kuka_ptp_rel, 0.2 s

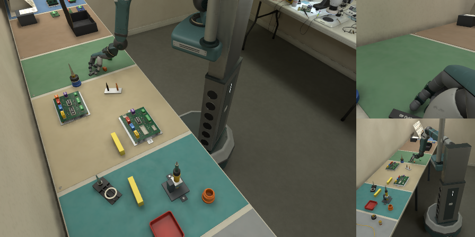R joints -34 64 103 -39 53, 547 374 15, 6 62 -78, 100 -9 0, 15, tips 15 26 124, 16 67 125, 6 44 74. Torso joints 756. Base. Camera -426 1075 849, 33 -57 -75, -86 -51 1

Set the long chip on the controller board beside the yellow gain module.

GRIP(6.9)
SET_thumb({thumb_x 0.1, thumb_y 2.9, thumb_z 0.0})
SET_index({index_x -0.4, index_y -2.1, index_z 0.0})
